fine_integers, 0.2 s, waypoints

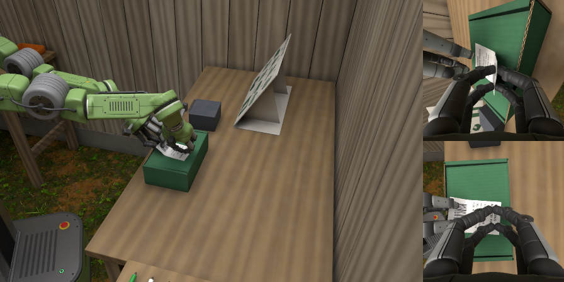R 697 -215 899, 25 38 -89, 84 -54 0, 0, tips 19 -8 145, 18 5 146, -18 8 146, -18 -5 146. L 634 -159 884, 65 -36 -67, -59 32 -74, 0, tips 19 9 144, 18 -2 143, -18 -4 144, -18 7 145. Base. Camera 534 -1131 1640, 21 76 -61, 96 -27 0
69674,-21476,89946,-25054,-13697,-6008,0,1860,-797,14547,1842,516,14615,-1842,841,14576,-1842,-463,14573,63350,-15945,88373,-12939,21953,-9743,0,1870,877,14434,1842,-223,14298,-1842,-391,14393,-1842,700,14498,0,0,0

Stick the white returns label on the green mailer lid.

70723,-20091,88708,-24752,-14093,-5927,0,1860,-612,14514,1842,189,14493,-1842,521,14435,-1842,-118,14473,63353,-15930,88372,-12963,21926,-9728,0,1876,-200,13957,1842,1081,13597,-1842,1404,13370,-1842,-1095,13507,-2,-4,-3
